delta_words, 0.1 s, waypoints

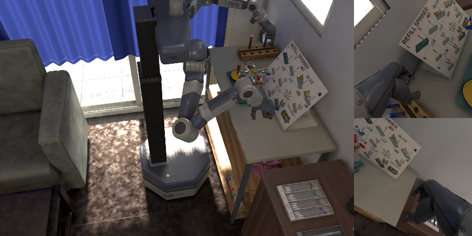R 363 1026 904, 0 100 0, 99 0 17, 33, tips 15 14 124, 15 79 125, 7 44 74, -10 40 66, -22 40 60. L 513 1068 1530, 0 100 0, -91 0 41, 20, tips 15 -22 125, 15 -71 126, 6 -43 74, -10 -41 66, -21 -39 60. Base. Camera 2069, -1 75 66, 100 2 0

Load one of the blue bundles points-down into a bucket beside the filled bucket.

R right 0 ccw 1 close 1t500500500i500499500m500500500r500500499l500500500 L right 9 down 6 away 27 cw 1 open 1t500500500i500500500m500500500r500500500l500500500 B500500500
